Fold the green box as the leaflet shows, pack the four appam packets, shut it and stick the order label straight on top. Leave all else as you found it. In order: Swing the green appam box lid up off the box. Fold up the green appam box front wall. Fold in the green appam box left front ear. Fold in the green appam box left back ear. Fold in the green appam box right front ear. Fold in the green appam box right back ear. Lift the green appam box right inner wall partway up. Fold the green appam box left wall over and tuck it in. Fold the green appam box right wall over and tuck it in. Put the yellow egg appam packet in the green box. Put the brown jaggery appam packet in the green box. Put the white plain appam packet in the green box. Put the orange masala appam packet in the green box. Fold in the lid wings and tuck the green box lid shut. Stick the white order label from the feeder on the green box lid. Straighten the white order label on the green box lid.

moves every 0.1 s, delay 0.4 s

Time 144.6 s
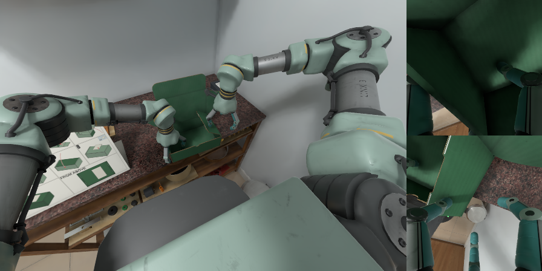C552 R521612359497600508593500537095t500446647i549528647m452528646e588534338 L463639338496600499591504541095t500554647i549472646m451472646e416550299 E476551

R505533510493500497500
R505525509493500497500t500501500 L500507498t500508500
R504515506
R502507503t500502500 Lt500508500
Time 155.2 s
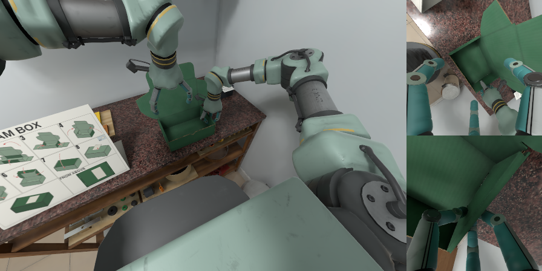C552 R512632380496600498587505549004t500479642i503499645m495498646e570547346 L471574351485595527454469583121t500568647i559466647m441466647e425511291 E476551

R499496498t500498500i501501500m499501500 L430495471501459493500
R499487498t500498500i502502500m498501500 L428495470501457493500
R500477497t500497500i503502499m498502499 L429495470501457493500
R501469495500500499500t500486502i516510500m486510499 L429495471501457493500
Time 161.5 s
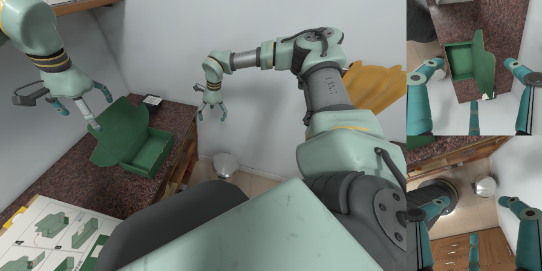C552 R512616376500600501588500547101t500441647i551529647m449529646e573535344 L416571329483598508402485487121t500568647i559466647m441466647e386514265 E476551

hold
hold
hold
hold
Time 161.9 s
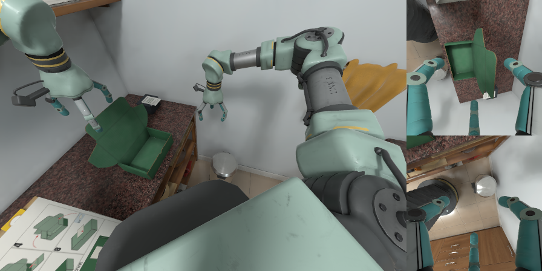C552 R512616376500600501588500547101t500441647i551529647m449529646e572535344 L415571329483598509402484487121t500568647i559466647m441466647e385514265 E476551

hold
hold
E510501
E534502
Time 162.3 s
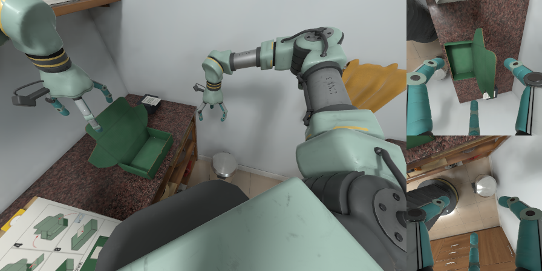C552 R512616376500600501588500547101t500441647i551529647m449529646e572535344 L416571329483598508402484487121t500568647i559466647m441466647e386514265 E476551

E567504
E601506
E627508
E642509
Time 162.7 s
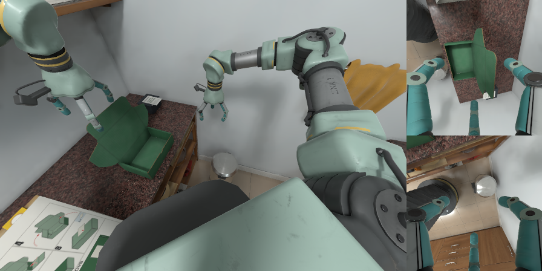C552 R514616375500600501589500545101t500441647i551529647m449529646e574535343 L417571330483598509402484488121t500568647i559466647m441466647e386514267 E477552

E644509
E633508
E610507
E576505
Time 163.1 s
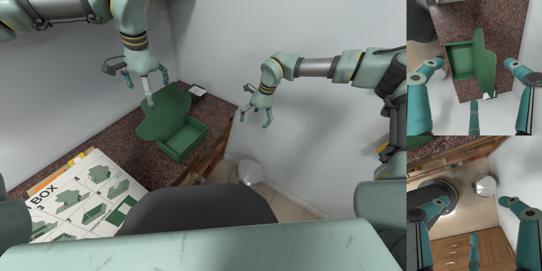C553 R571615358500600500600500505101t500441647i551529647m449529646e613535305 L464570356488598515405484529121t500568647i559466647m441466647e410513311 E501553

hold
hold
hold
hold
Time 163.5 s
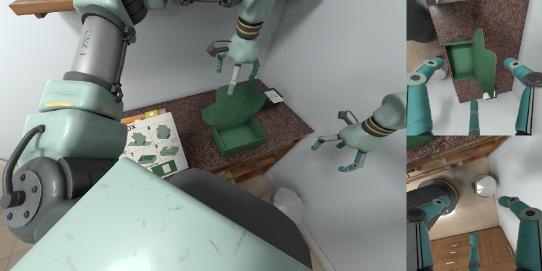C555 R626615305501600500588500453101t500441647i551529647m449529646e634534237 L533570358498598519434484573121t500568647i559466647m441466647e464513347 E532555

hold
hold
hold
L475504510499494499500
L452510521498488499500
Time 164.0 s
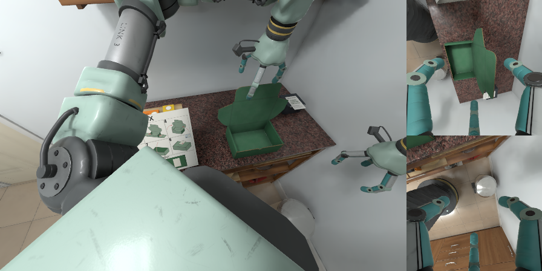C556 R633615292501600500583500445101t500441647i551529647m449529646e634534224 L546570354499598519442484580121t500568647i559466647m441466647e475512351 E537555

L431515531498483498500
L422517534497481498500
L420518535497481498500
L422519534497480498500
L426526534497479498500
L432535533497478498500
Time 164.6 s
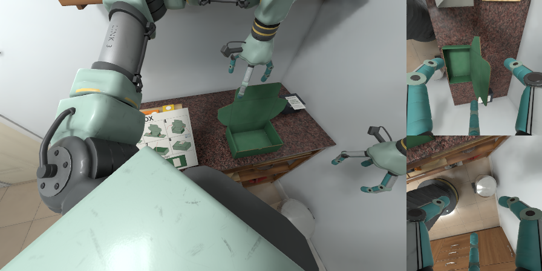C556 R632615292500600500583500445101t500441647i551529647m449529646e633534224 L535572359499598517434486574121t500568647i559466647m441466647e464515353 E537555

L441548532497476499500
L451559531497475499500
L459567530497475498500
L465572528497475498500
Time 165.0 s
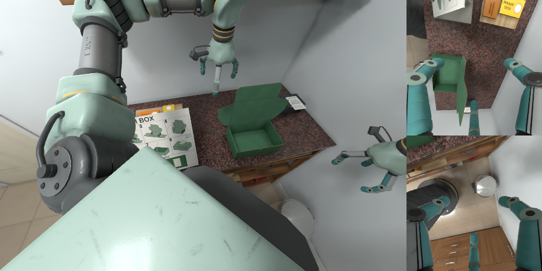C556 R633614292501600500583500445101t500441647i551529647m449529646e634534224 L511578370498599514420490559121t500568647i559466647m441466647e442522354 E537555

L466574527497475498500e488536500
L466573527497476498500
L460569527497477498500
L453563529498478497500
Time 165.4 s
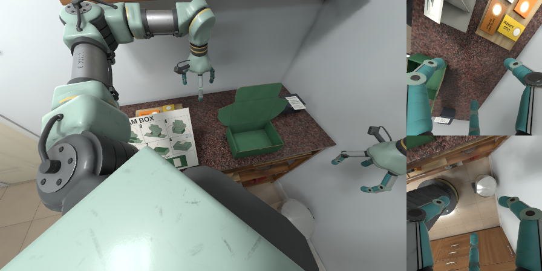C556 R633614292501600500583500445101t500441647i551529647m449529646e634534224 L495595381497600509407494536121t500568647i559466647m441466647e429534353 E537555

L444555529498480498500
L437549530499482498500
L432543530499484498500
L432541530499486498500
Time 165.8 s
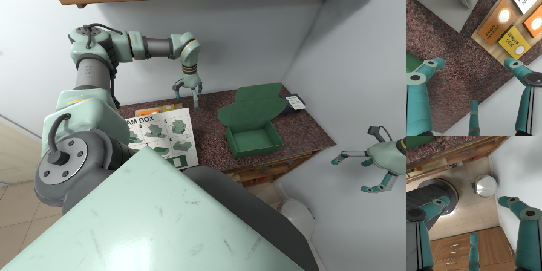C556 R633614292501600500583500445101t500441647i551529647m449529646e634534224 L484619389497600504401497511121t500568647i559466647m441466647e425545353 E537555

L442543525499488499500
L456545518499491500500
L474534510500495500500
L488519504
